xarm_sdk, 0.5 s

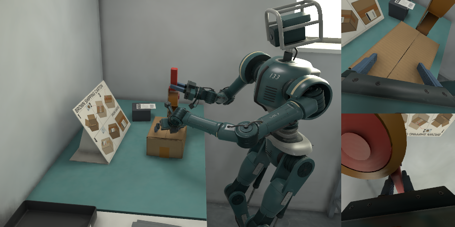R 483 -280 289, 91 -30 27, 37 90 -24, 22. L 548 -118 120, 4 -75 -66, -100 -5 -1, 110. Base. Camera 910 1194 816, -25 -88 -41, -97 26 3
right.set_servo_cartesian([482.5, -280.5, 288.7, -41.2, 68.6, -61.3])
right.set_gripper_position(168)
left.set_servo_cartesian([547.6, -117.9, 120.1, -179.6, -48.5, -87.4])
left.set_gripper_position(850)
base.move(0.0, 0.0, 0.0)

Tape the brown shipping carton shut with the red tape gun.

right.set_servo_cartesian([484.8, -280.5, 289.7, -41.7, 68.4, -61.8])
right.set_gripper_position(2)
left.set_servo_cartesian([547.1, -116.8, 111.7, -179.6, -47.4, -87.4])
